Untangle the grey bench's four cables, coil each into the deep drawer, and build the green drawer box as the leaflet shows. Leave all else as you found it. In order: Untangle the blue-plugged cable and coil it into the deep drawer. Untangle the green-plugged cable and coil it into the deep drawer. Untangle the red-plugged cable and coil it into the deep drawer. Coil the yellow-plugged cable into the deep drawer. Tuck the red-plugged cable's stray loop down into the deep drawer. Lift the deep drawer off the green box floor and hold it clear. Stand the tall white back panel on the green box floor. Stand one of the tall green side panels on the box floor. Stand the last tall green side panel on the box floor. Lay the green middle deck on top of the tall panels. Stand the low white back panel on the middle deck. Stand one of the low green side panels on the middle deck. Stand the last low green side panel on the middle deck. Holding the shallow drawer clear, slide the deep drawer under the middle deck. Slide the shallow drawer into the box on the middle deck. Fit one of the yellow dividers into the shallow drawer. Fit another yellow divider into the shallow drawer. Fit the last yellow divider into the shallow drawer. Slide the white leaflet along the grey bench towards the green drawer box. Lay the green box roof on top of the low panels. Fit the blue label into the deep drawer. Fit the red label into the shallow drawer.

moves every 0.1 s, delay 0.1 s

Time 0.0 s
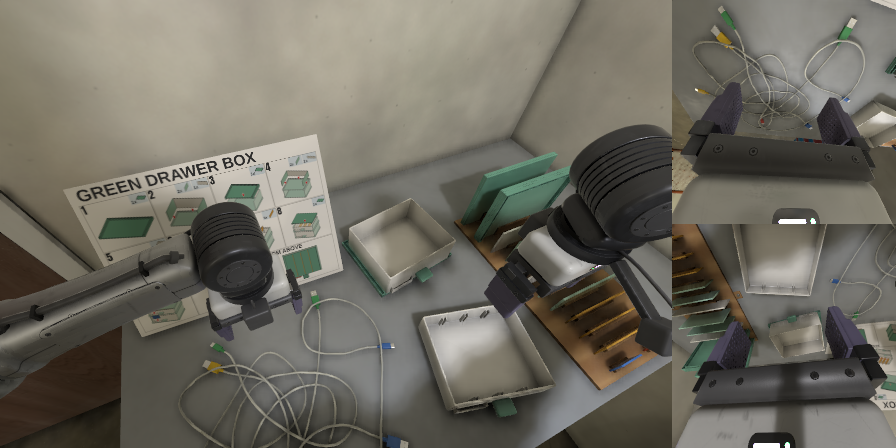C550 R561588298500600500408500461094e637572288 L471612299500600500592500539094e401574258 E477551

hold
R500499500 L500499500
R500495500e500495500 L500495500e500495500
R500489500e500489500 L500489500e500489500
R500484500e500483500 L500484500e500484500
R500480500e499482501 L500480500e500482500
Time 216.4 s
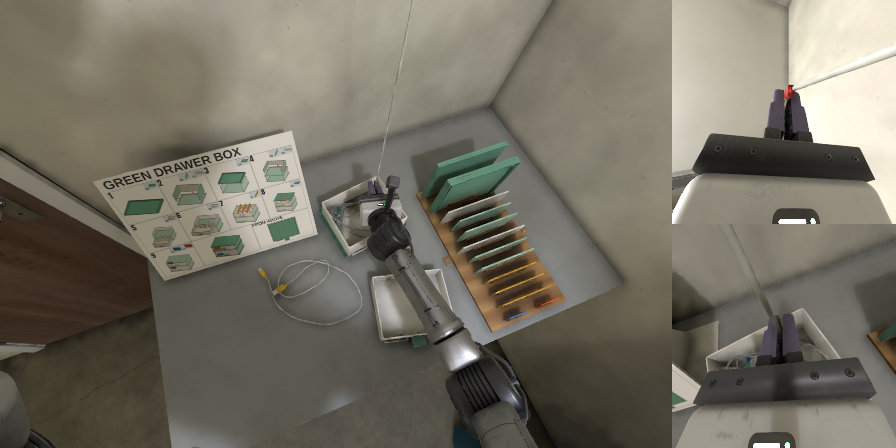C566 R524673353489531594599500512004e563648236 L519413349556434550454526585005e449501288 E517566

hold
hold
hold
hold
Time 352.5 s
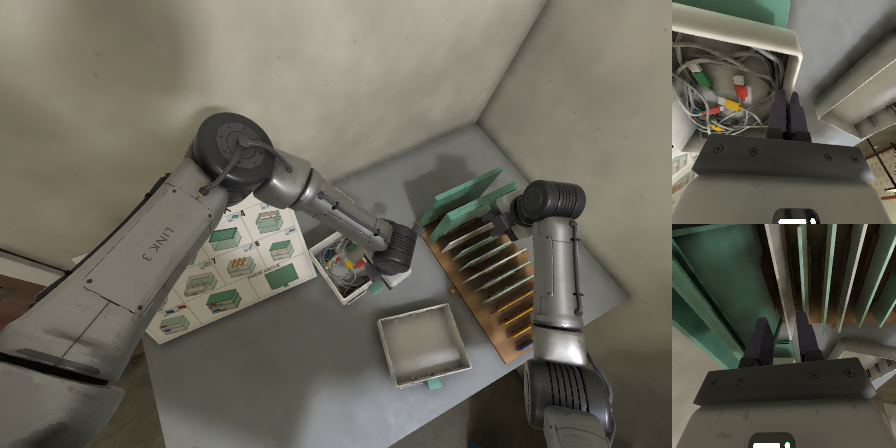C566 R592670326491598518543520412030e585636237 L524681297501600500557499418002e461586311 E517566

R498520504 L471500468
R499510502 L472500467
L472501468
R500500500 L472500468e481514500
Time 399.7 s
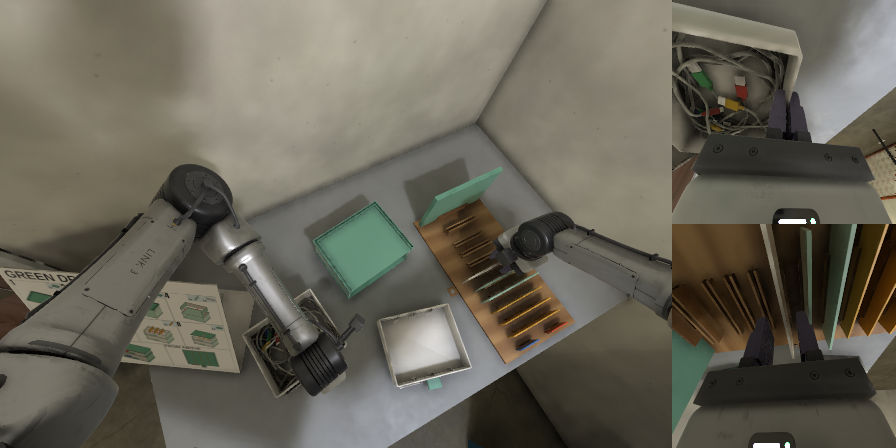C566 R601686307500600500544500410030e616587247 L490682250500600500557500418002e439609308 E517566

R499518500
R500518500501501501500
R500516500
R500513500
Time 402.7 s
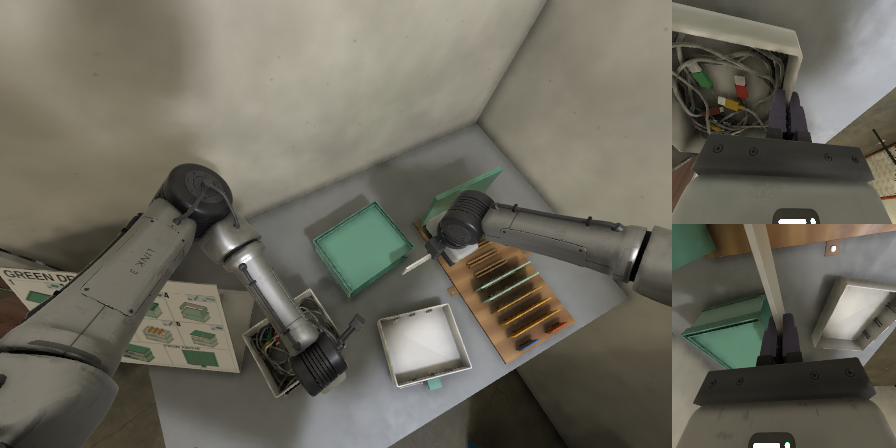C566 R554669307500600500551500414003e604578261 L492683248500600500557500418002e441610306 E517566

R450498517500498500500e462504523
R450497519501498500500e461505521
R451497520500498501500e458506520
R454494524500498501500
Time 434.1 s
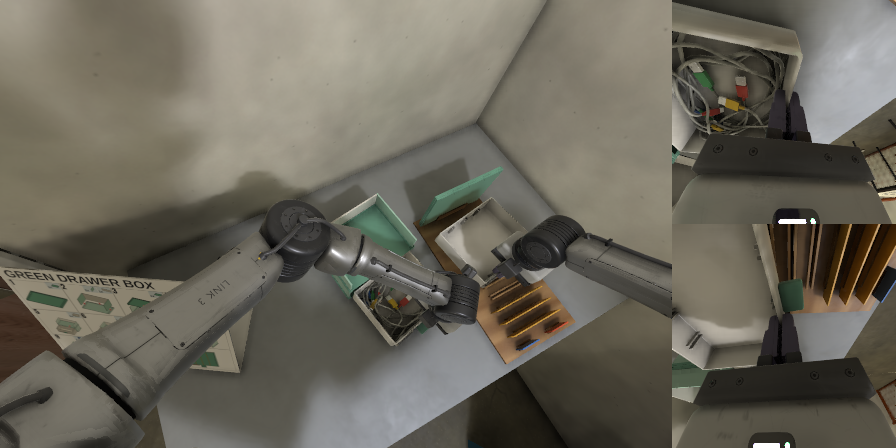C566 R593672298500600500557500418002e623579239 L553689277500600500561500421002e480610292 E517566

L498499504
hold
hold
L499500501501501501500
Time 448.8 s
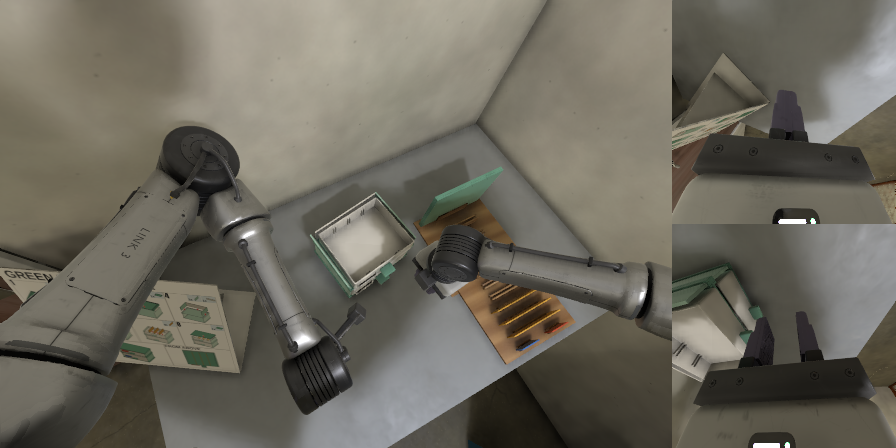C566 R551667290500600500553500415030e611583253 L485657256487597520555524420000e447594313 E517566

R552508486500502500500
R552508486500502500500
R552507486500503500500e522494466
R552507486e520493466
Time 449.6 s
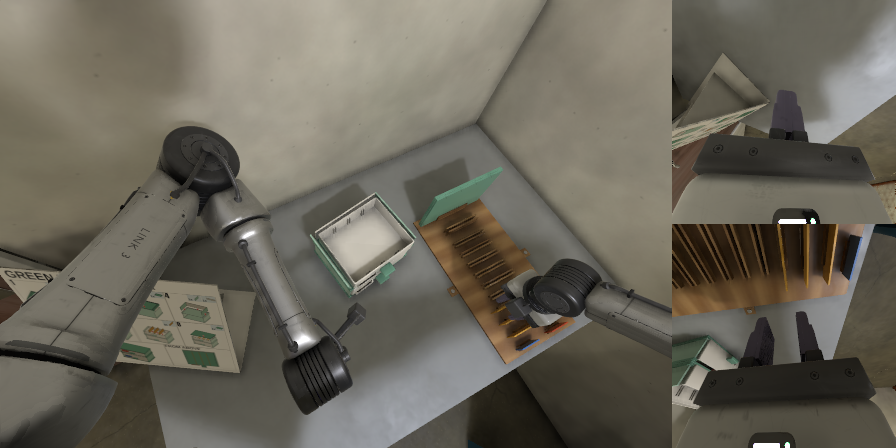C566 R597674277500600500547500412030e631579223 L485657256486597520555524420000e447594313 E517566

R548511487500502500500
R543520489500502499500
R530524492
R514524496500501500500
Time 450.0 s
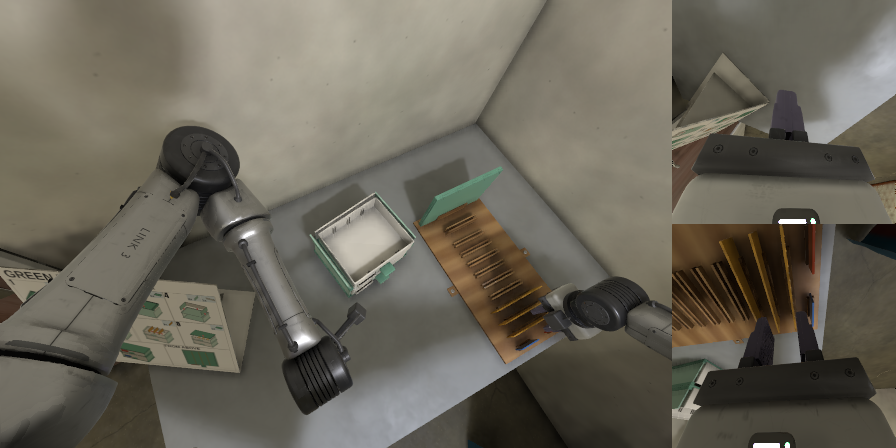C566 R617681272500600500545500410030e634580213 L485657256486597520555524420000e447594313 E517566

R504517499
R501508500
hold
hold
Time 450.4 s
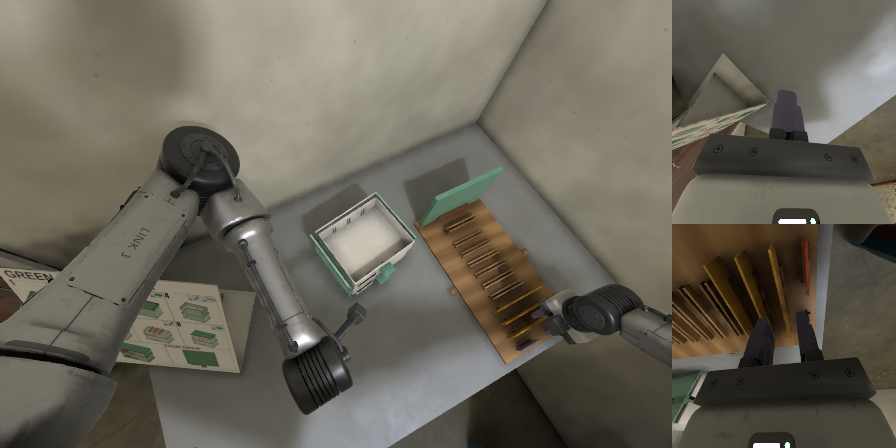C566 R619687271500600500544500410030e633584214 L485657256486597520555524420000e447594313 E517566

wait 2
R499506500500500500487
R499513500
R499518500e495509511
R500519500
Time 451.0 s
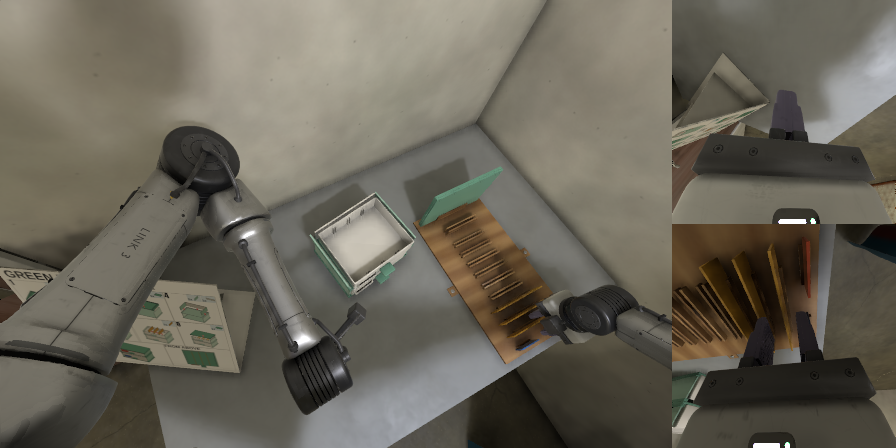C566 R619689271500600500544500410030e632585215 L485657256486597520555524420000e447594313 E517566

R500516500500500499500
R500512500
R500507500
hold
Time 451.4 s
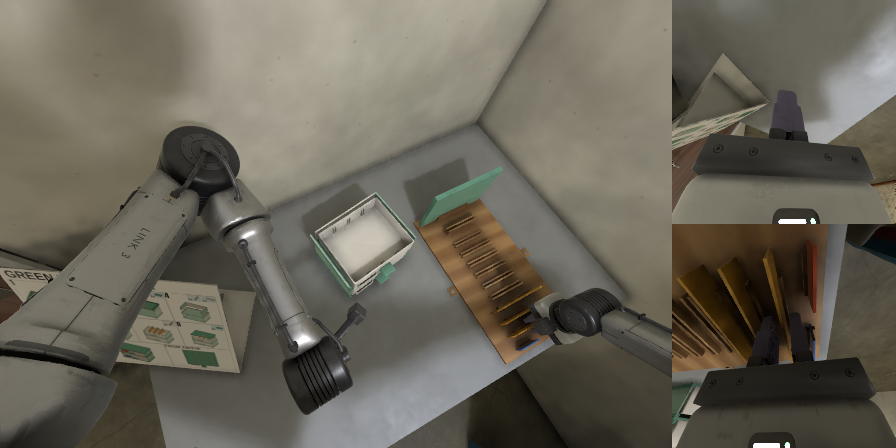C566 R619697271501600500544499410017e631589219 L485657256486597520555524420000e447594313 E517566

hold
R500500500500500500483
hold
hold
hold
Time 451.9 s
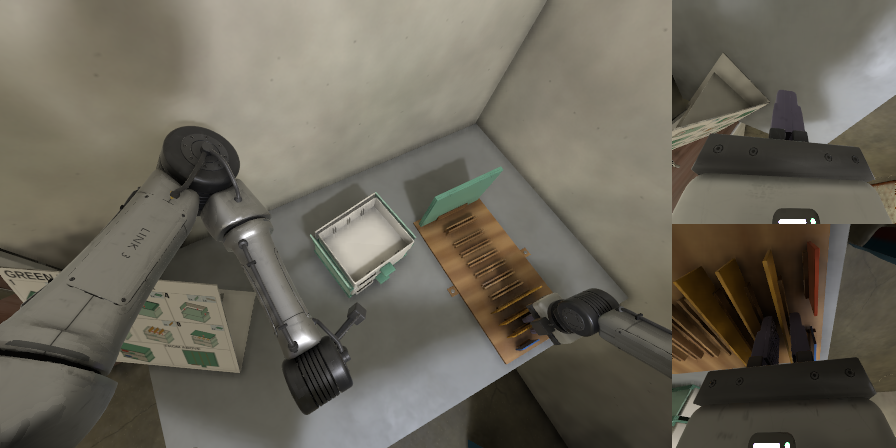C566 R619697271501600500544500410014e630590219 L485657256486597520555524420000e447594313 E517566

hold
hold
hold
hold
R500488500
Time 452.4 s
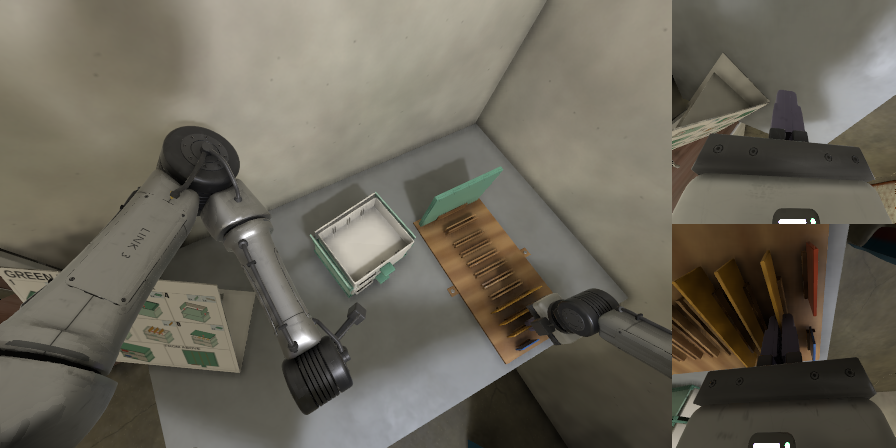C566 R619697271501600500544499410002e630590219 L485657256486597520555524420000e447594313 E517566

R499475501
R497463502500502501500
R493456503500506501500
R486453505500510500500e507476489
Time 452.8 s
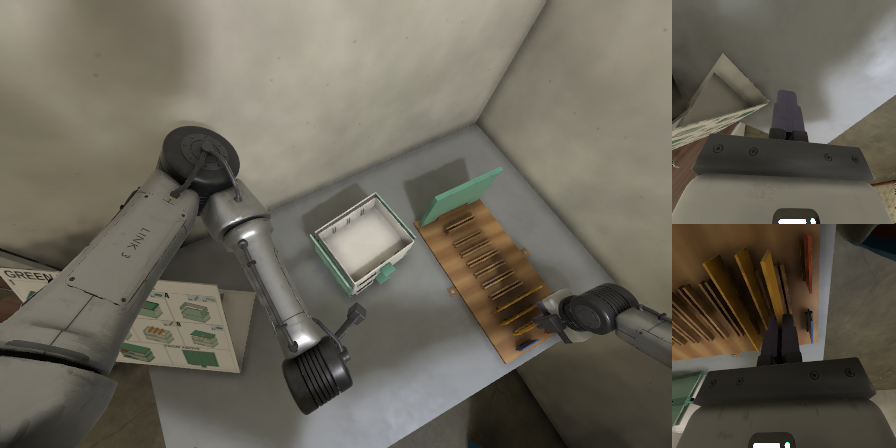C566 R618685272500600500542500409002e633584215 L485657256486597520555524420000e447594313 E517566

R480454507500513500500e504479496
R473457509499515500500e502483500
R468462510499515501500e500487505
R462472513500515501500e496493516
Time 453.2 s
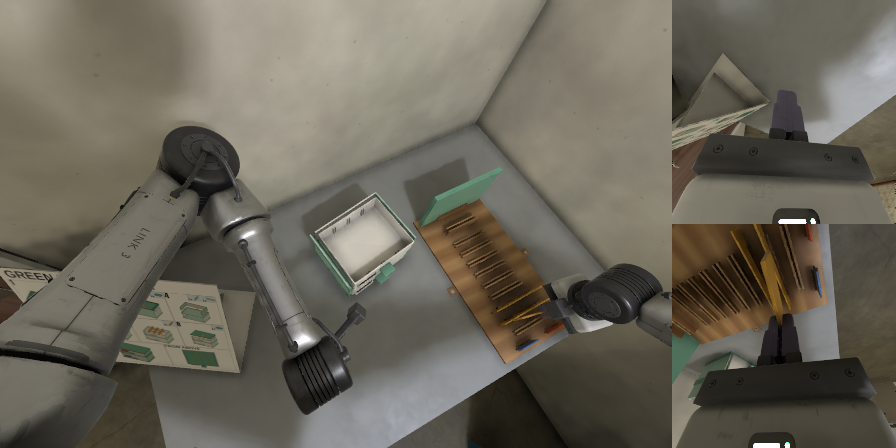C566 R608665275500600500523500403002e635575212 L485657256486597520555524420000e447594313 E517566

R456481515499516500500e493496525
R452491517499515500500e489501533
R451497518500514500500e486504536
R451500517500514500500e483505538
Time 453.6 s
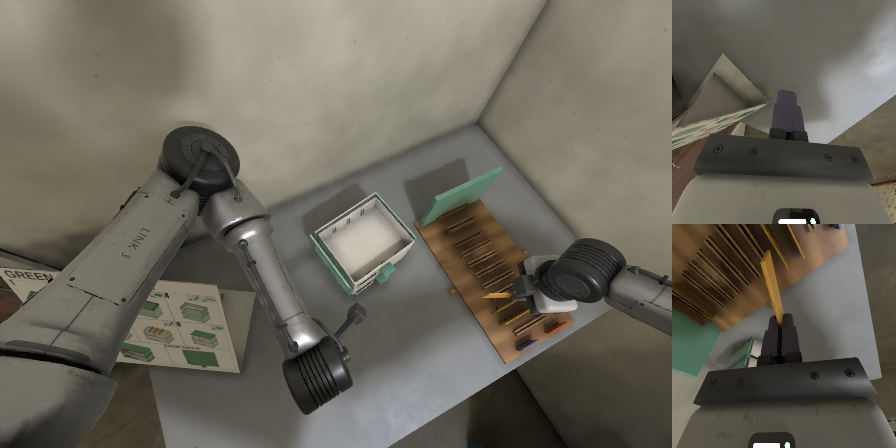C566 R589658282500600500500500400002e632573222 L485657256486597520555524420000e447594313 E517566

R451500517500514500500
R452500517500513500500
R451500517500513501500
R451500517500514501500
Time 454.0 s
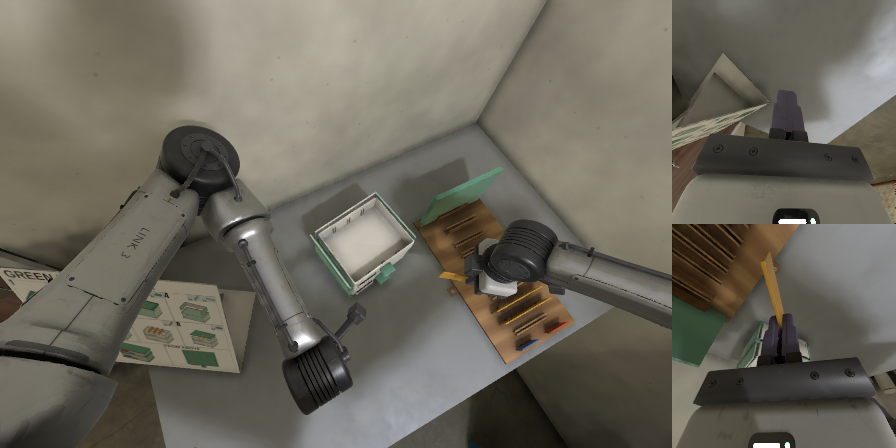C566 R569659288500600500480500402002e625578237 L487658255486597520556524421000e448595311 E517566

R451500517500514500500e471507535
R451500517500514500500e468505535
R452500517501513500500
R452500517501513500500
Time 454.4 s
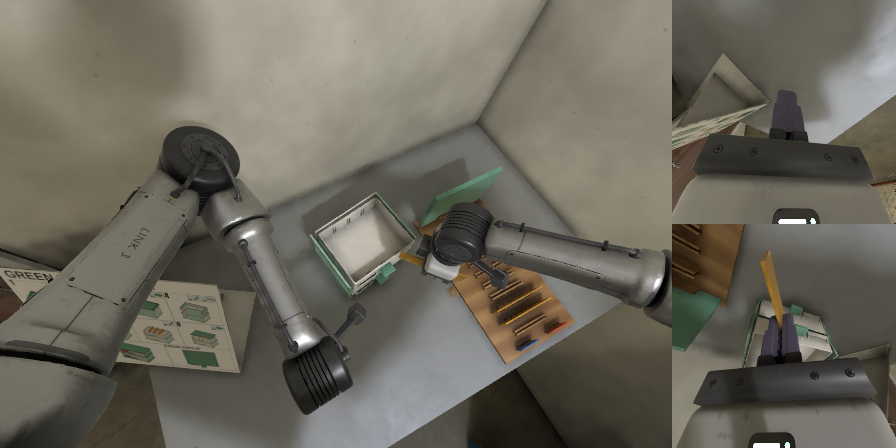C566 R546658297500600499459499409002e611580254 L485657256486597520555525420000e447594313 E517566

R451500517500514500500
R451500517500514500500
R453499517500514500500
R459498515500516500500e465503519
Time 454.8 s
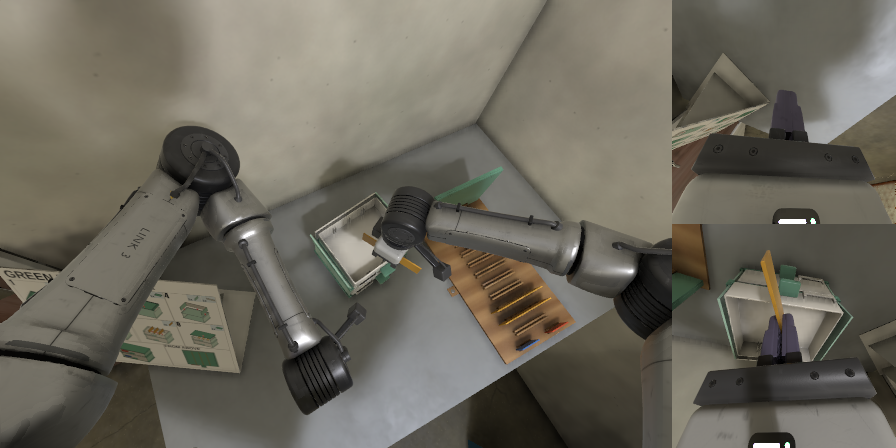C566 R524658305500600499441500419002e594585266 L485657256486597520555525420000e447594313 E517566

R466498512500517500500
R472497510501516500500
R476499508501515500500
R484508506500511500500
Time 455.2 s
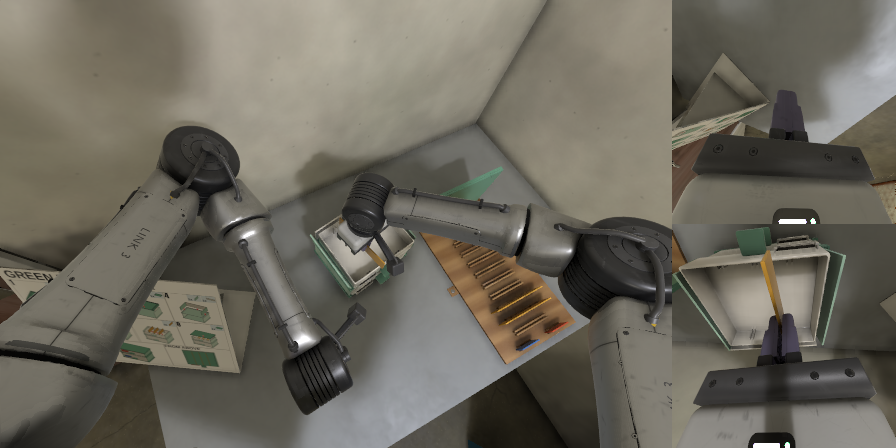C566 R510657310500600500423500436002e580587273 L485657256486597520555525420000e447594313 E517566

R491517503500506500500
R497519501
R499516500
R500509500
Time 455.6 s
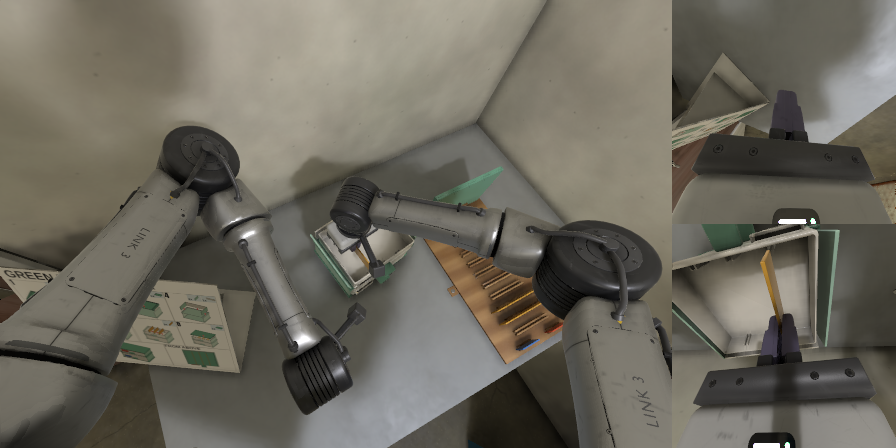C566 R506663311500600500418500443002e574591274 L485657256486597520555524420000e447594313 E517566

R500503499
hold
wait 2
R501503501500501501500
R501506502
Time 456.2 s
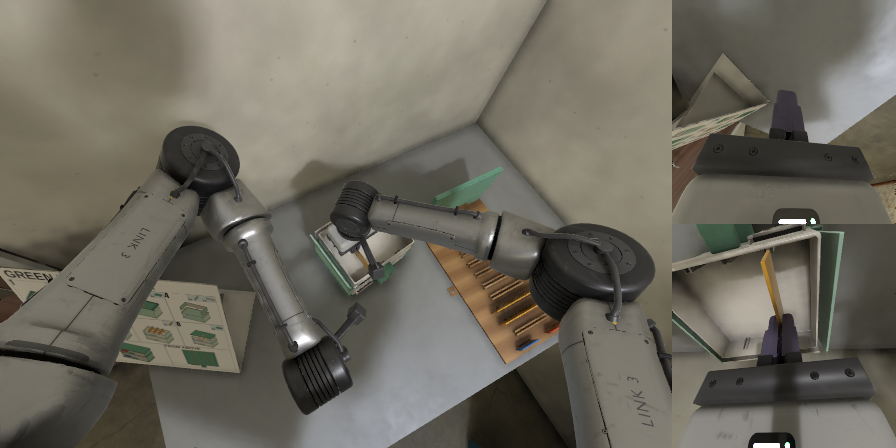C566 R506665311500600500418500443002e574593274 L485657256486597520555524420000e447594313 E517566

R501507501
R500507501
R500507500
R500506500
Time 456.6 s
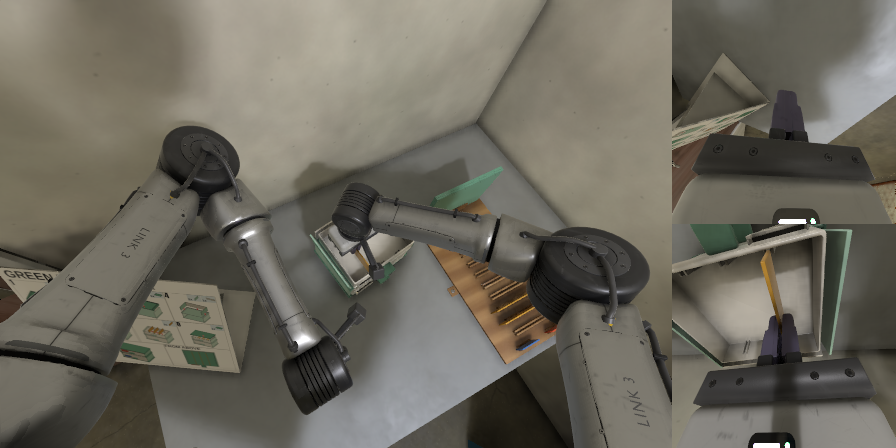C566 R507668312500600500417499444002e574594274 L485657256486597520555524420000e447593313 E517566

R500504500
hold
hold
hold
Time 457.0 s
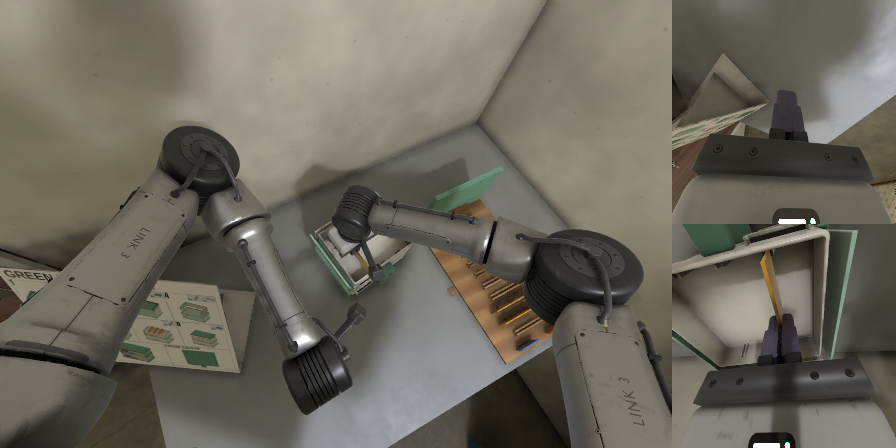C566 R506670312499600500418499443002e573596273 L485657256486597520555524420000e447594313 E517566

R501504500
R501509500
R500511500
R500511501e496503500
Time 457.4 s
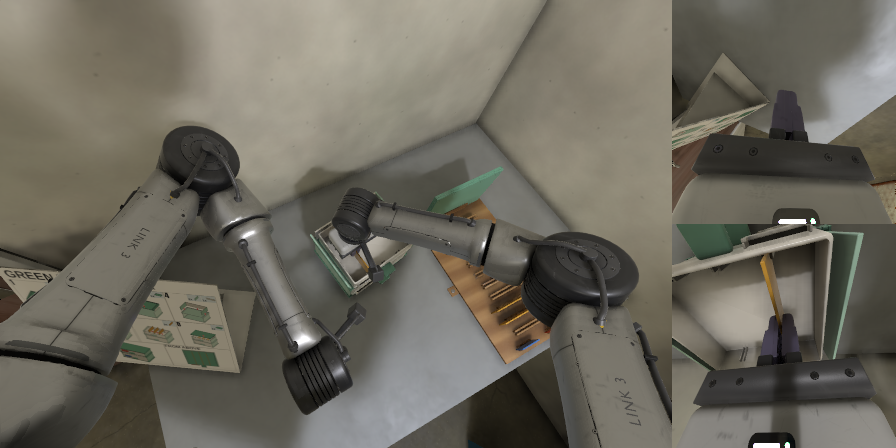C566 R506672311499600500418499443002e573597273 L485657256486597520555524420000e447594313 E517566

R500510500
R501508500
hold
hold
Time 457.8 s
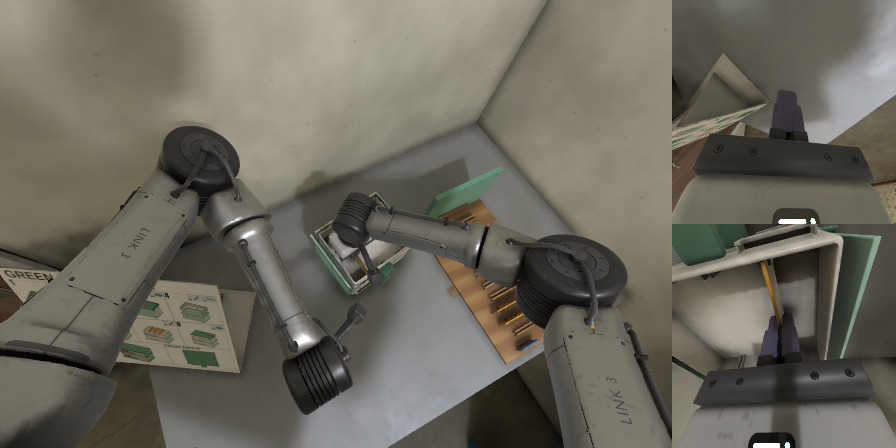C566 R507676311499600500418499443002e572599273 L485657256486597520555524420000e447594313 E517566

R500500501
hold
R500500501500500500517
hold
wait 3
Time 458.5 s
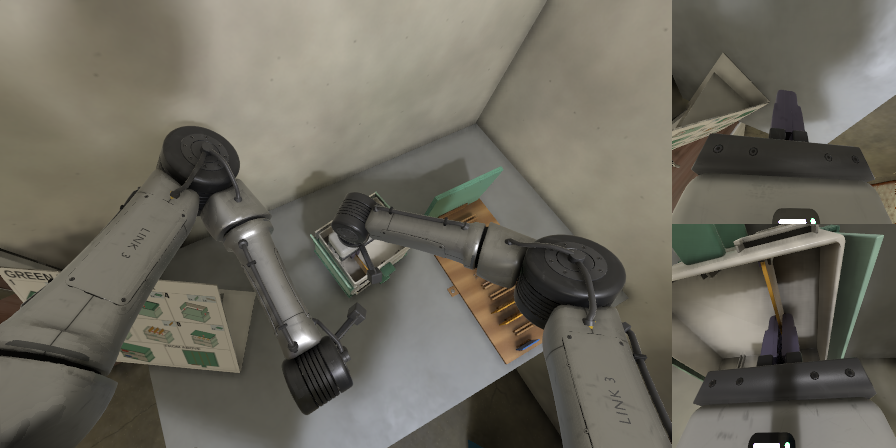C566 R506676312500600499418499443002e571599273 L485657256486597520555524420000e447594313 E517566

hold
hold
hold
R500498500
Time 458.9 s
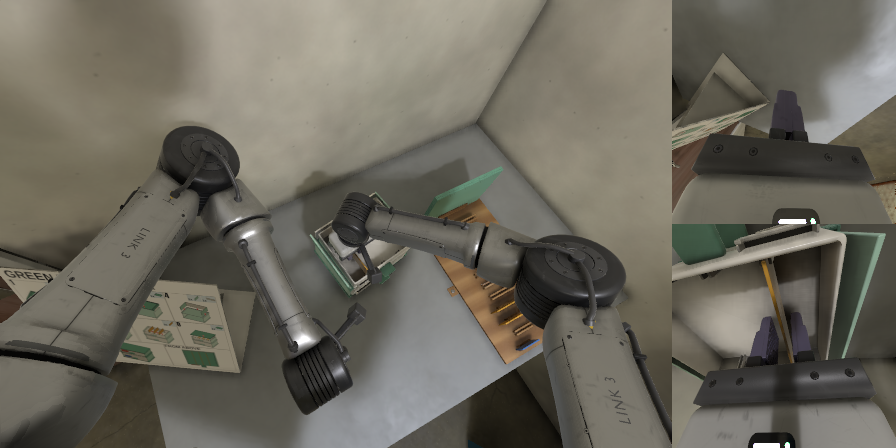C566 R506676312500600500418499443019e571599273 L485657256486597520555524420000e447594313 E517566

R500487500
R502475499500500500511
R510468497500497500500
R520469494500493500500
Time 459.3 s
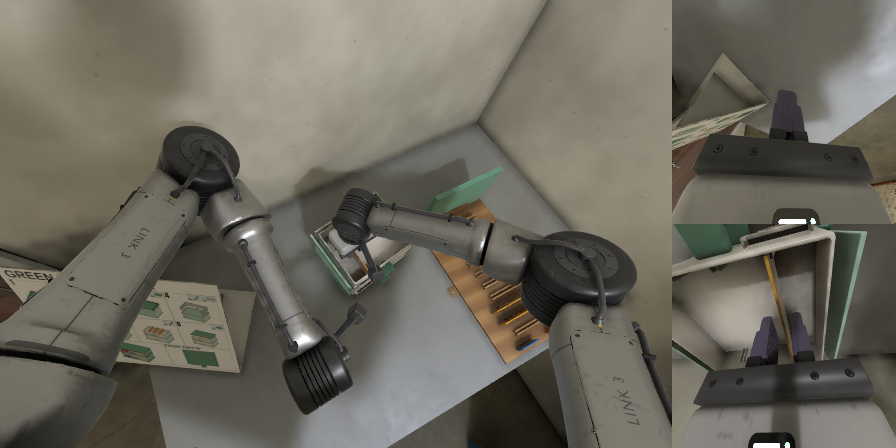C566 R507671312499600500418499443019e573596273 L485657256486597520555524420000e447594313 E517566

R533483490500488499500e532481492
R543499487500483500500
R548507486499482500500
R549508485499482500500
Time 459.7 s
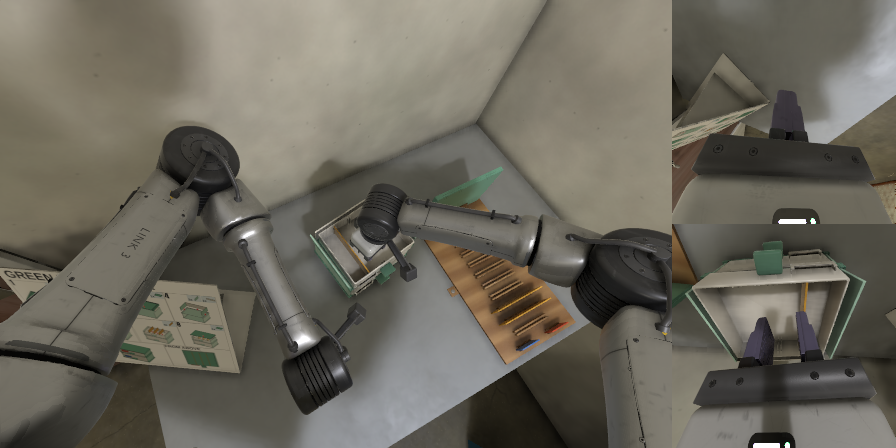C566 R520663308500600500429500430030e587589270 L485657256486597520555524420000e447594313 E517566

R547507485500482500500e536494477
R548508485500482500500e534493476
R548507486500482500500e532493475
R548507486500482500500e530493474
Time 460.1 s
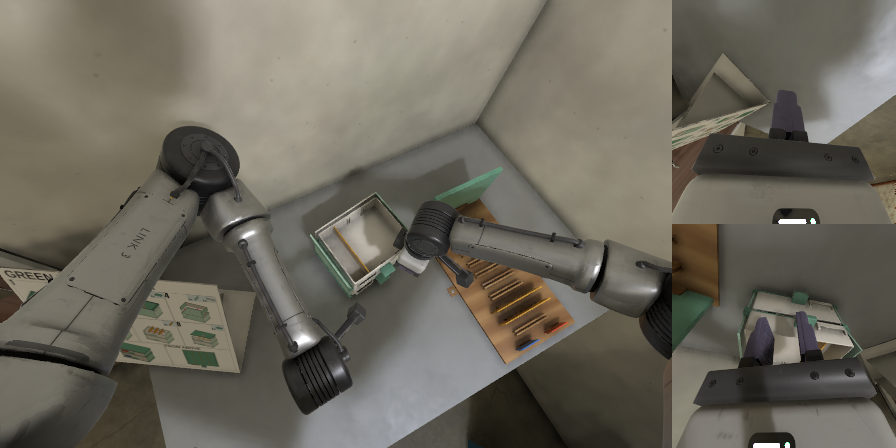C566 R541666301500600500451500413030e603586259 L485657256487597520555524420000e447594313 E517566

R548507486500482500500e528491474
R548507485500482500500e527492472
R548507485500482499500
R548507486500482499500
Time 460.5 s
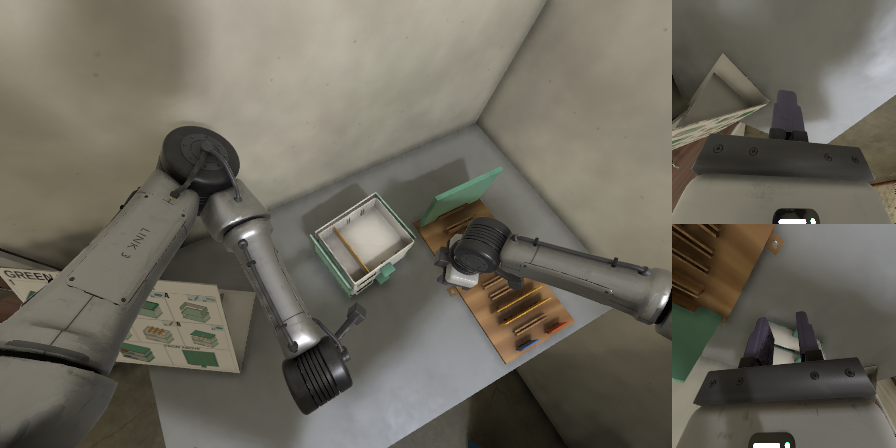C566 R563669295499600500477500403030e616583247 L485657256486597520555524420000e447594313 E517566

R548507486500482500500
R549507485500482500500
R548507485500482500500
R548507486500482500500e514492475
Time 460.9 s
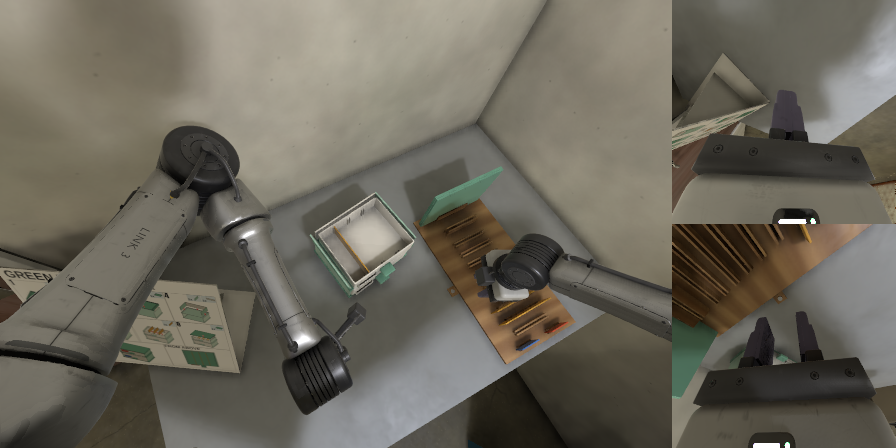C566 R584672288500600500504500400030e625581234 L485657256487597520555524420000e447593313 E517566

R548507486500482500500
R547508486500482499500
R543516486500483499500
R536523489500486500500
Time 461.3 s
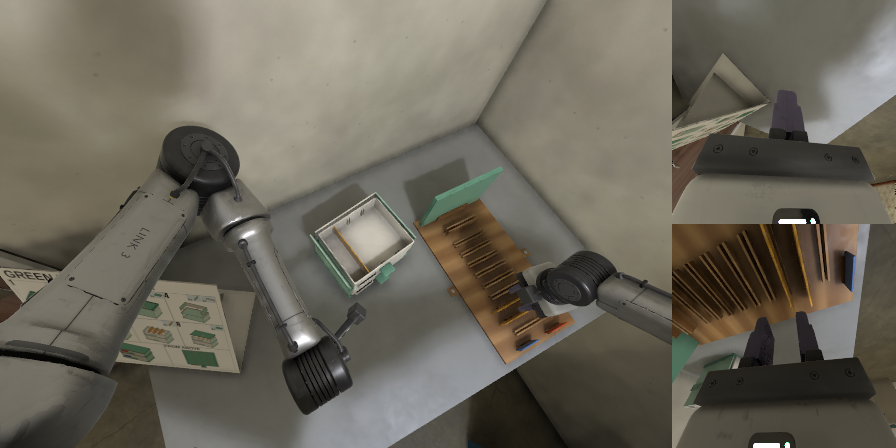C566 R605676282500600500531500405030e631579223 L485656256487597520555524420000e447594313 E517566

R522524494500492500500
R509521498500497500500
R501512500500499500500
R499504500
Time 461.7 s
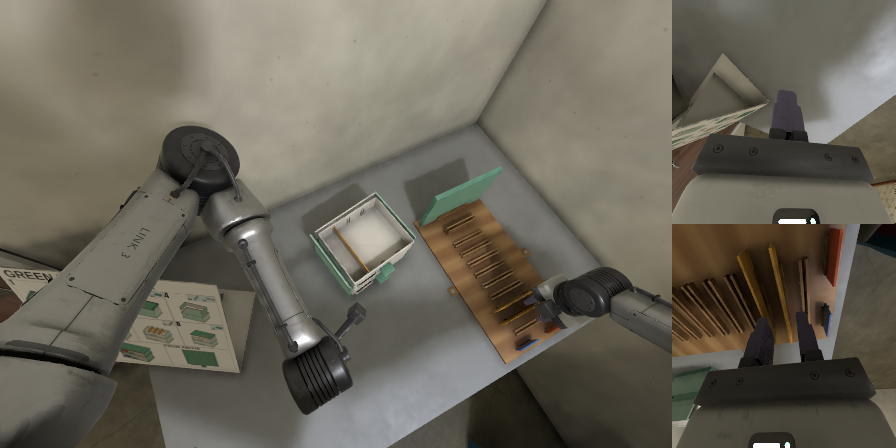C566 R615685279500600500544500410030e631584221 L485656256486597520555524420000e447593313 E517566

hold
hold
hold
R500506500500500500487
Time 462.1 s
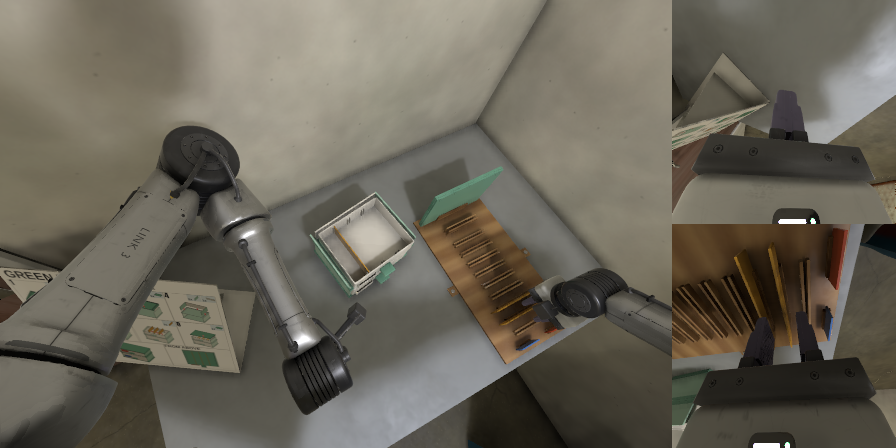C566 R615687279500600500544500410030e631584221 L485656256486597520555524420000e447593313 E517566

R500513500
R500518500
R500519500e494509509
R500516500501500499500
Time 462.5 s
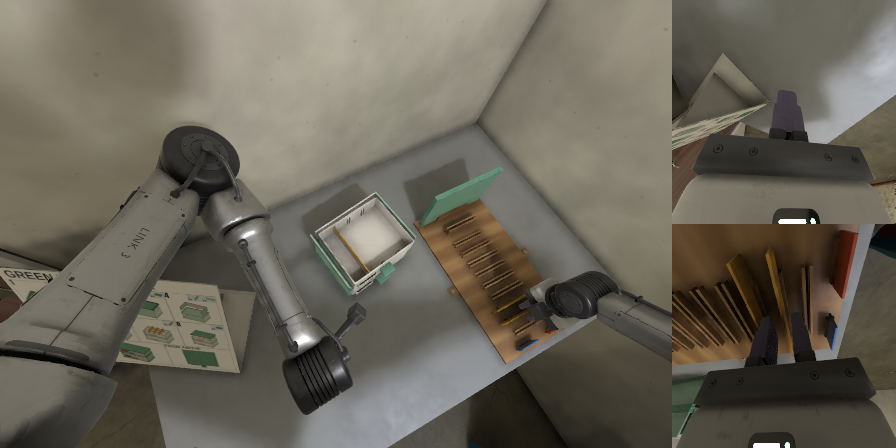C566 R615692279500600500544500410017e629587223 L485656256486597520555524420000e447593313 E517566

R500512500
R500507500
hold
R500500500
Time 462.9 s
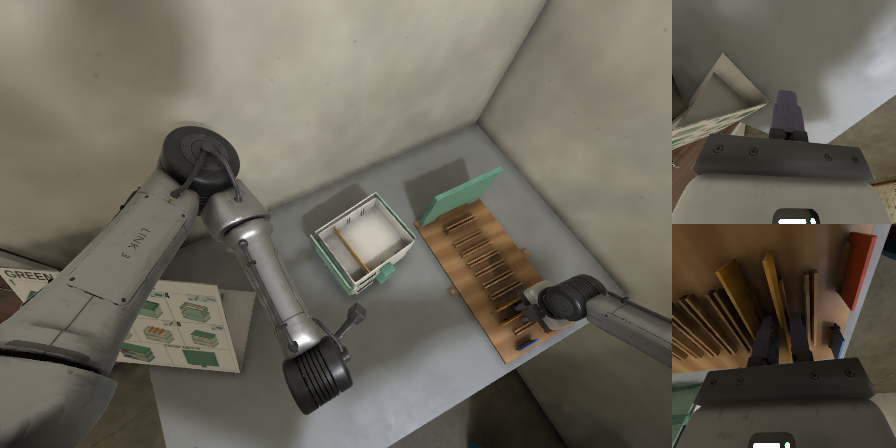C566 R615697279501600500544500410017e628590225 L485657256486597520555524420000e447594313 E517566

R500500499500500500483
hold
hold
hold
hold
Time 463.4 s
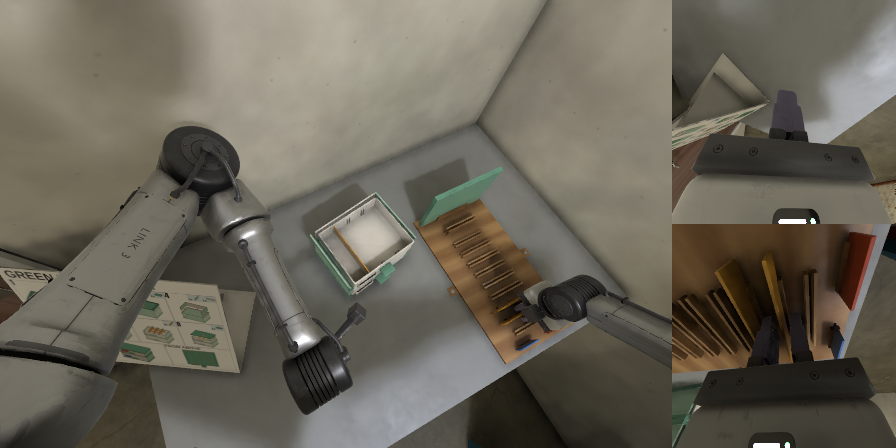C566 R615697279501600501544500410017e628590225 L485657256486597520555524420000e447594313 E517566

hold
hold
hold
R500488500
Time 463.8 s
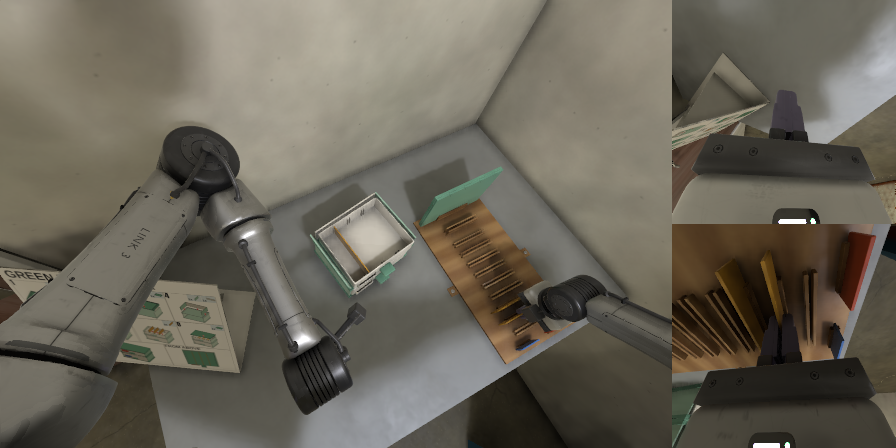C566 R615697278501600500544500410002e628590225 L485657256486597520555524420000e447594313 E517566

R499475501499501500500
R497462502500503500500
R493455503500505501500
R487452505499509501500e507475493
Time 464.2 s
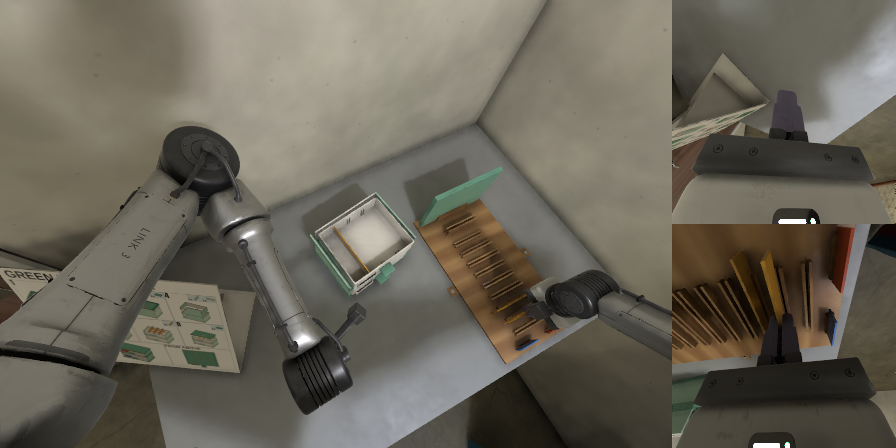C566 R615687279501600500542500409002e630585222 L485657256486597520555524420000e447594313 E517566

R481453508499513500500e504475499
R475456511500516500500
R469462512500517500500
R461472515499517500500
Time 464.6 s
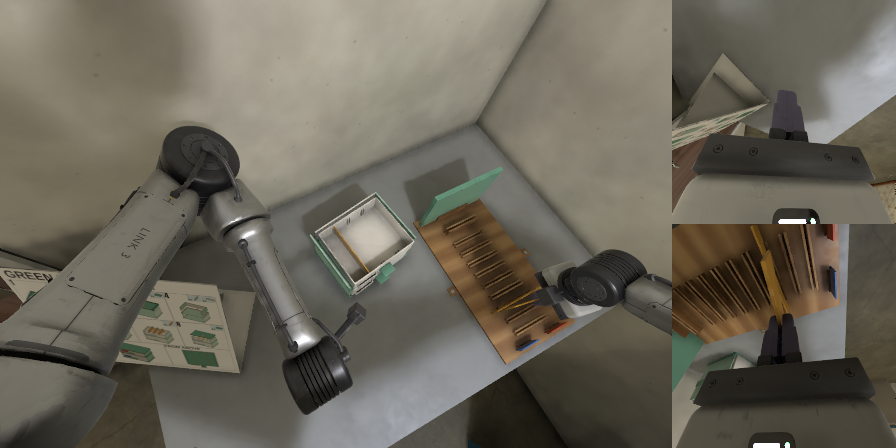C566 R607667282500600500525500403002e633574219 L485657256486597520555524420000e447594313 E517566

R456483518499516501500
R452491519500516501500
R451497519500516500500e482502536
R452500519500515500500e478502539
